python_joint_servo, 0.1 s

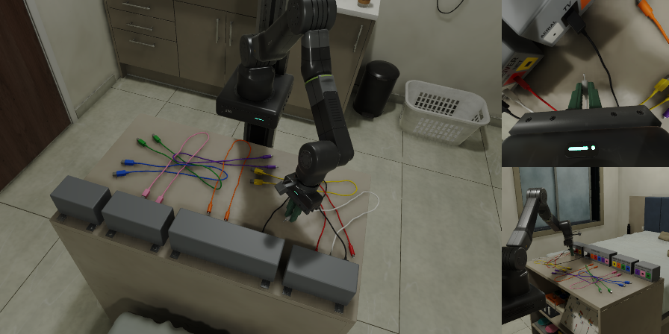R joints -36 55 68 -11 55 79, 621 282 905, 13 -10 -99, -60 -80 0, 10. Torso joints 487. Base. Camera 1232 287 1739, -66 -15 -74, -30 95 7
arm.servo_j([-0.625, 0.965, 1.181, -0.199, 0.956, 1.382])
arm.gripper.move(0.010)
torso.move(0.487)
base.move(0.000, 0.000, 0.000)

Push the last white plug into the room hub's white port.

arm.servo_j([-0.594, 0.978, 1.156, -0.178, 0.913, 1.072])
arm.gripper.move(0.000)
